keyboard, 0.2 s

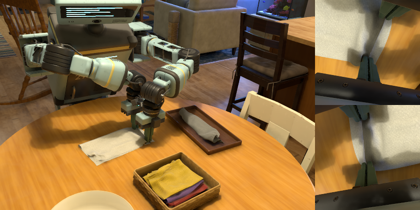R -61 702 1132, 2 100 -4, -79 -1 -62, 2. L -3 701 1041, -6 100 3, 78 2 62, 2. Base. Camera 717, 2 47 88, 100 -5 0

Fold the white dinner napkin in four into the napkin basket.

R> a1 r13 l1 L> d1 r14 w2 l1
